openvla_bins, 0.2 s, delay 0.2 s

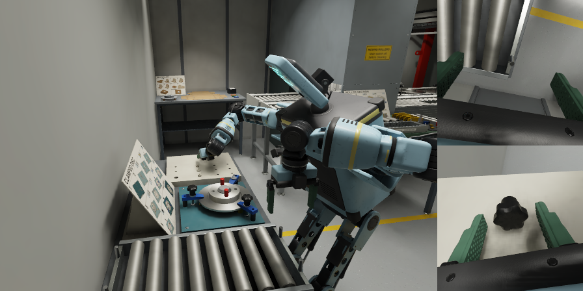R -83 60 1576, -33 24 91, 92 -15 37, 62. L 204 171 766, 2 94 34, 98 -8 16, 110. Base. Camera 622, -1 -94 -34

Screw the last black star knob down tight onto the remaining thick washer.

127 129 130 128 128 128 143 128 128 128 128 128 128 255 128 128 128
